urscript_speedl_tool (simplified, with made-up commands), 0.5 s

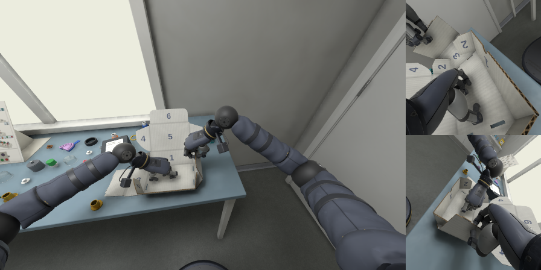R -30 427 361, 1 100 9, -100 1 0, 0, tips 17 35 106, 19 50 107, 7 45 63, -10 43 56, -22 42 51. L -175 551 339, -2 100 9, -99 -1 -15, 31, tips 16 -14 107, 16 -78 107, 6 -43 74, -10 -40 66, -22 -39 60. Base. Camera 550, 0 65 76, 100 0 0

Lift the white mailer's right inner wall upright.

right: speedl(in_tool([0.001, 0.019, -0.006, -0.01, -0.02, 0.00]), a=5)
right: rq_move(255)
right: set_thumb([-0.001, -0.005, 0.004])
right: set_index([0.000, 0.000, 0.000])
right: set_middle([0.000, 0.000, 0.000])
right: set_ring([0.000, 0.000, 0.000])
right: set_little([0.000, 0.000, 0.000])
left: speedl(in_tool([0.000, 0.000, 0.000, 0.00, 0.00, 0.00]), a=5)
left: rq_move(139)
left: set_thumb([0.000, 0.000, 0.000])
left: set_index([0.000, 0.000, 0.000])
left: set_middle([0.000, 0.000, 0.000])
left: set_ring([0.000, 0.000, 0.000])
left: set_little([0.000, 0.000, 0.000])
set_base([0.000, 0.000, 0.000])
